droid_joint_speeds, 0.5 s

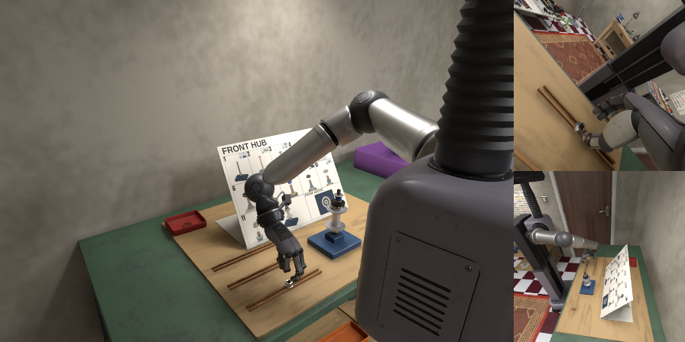R joints 106 35 44 97 -46 -75 -134, 372 -134 61, 0 0 -100, -99 15 0, 33, tips 12 16 104, 20 62 106, 5 62 105, -8 34 56. Torso joints 844. Base. Camera -14 341 549, 67 -65 -37, -70 -72 -1

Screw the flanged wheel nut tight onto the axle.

[-0.13, -0.04, -0.02, -0.09, -0.02, 0.09, -0.04, 0.64, 0.001, 0.005, 0.000, 0.000, -0.004, 0.000, 0.000, -0.002, 0.000, 0.000, 0.000, 0.000, 0.000, 0.000, 0.000, 0.000]
